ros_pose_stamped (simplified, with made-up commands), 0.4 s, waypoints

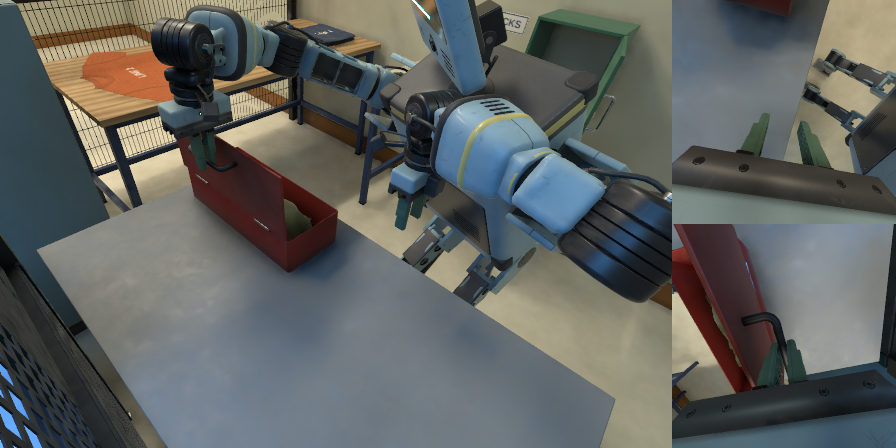R 616 -159 217, 0 0 -100, 96 27 0, 10. L 314 101 161, -1 0 -100, -96 -27 1, 40. Base. Camera 739 483 610, -42 -62 -66, -86 51 7
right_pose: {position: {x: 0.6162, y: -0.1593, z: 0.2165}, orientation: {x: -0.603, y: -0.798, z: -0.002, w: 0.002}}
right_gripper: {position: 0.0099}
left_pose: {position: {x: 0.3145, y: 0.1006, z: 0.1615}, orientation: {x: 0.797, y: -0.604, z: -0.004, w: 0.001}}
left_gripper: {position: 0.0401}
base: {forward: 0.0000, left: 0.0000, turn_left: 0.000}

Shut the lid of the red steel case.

right_pose: {position: {x: 0.5574, y: -0.1763, z: 0.2191}, orientation: {x: -0.602, y: -0.798, z: 0.000, w: 0.003}}
right_gripper: {position: 0.0074}
left_pose: {position: {x: 0.3139, y: 0.1004, z: 0.1616}, orientation: {x: 0.797, y: -0.604, z: -0.004, w: 0.001}}
base: {forward: -0.0001, left: 0.0000, turn_left: 0.000}
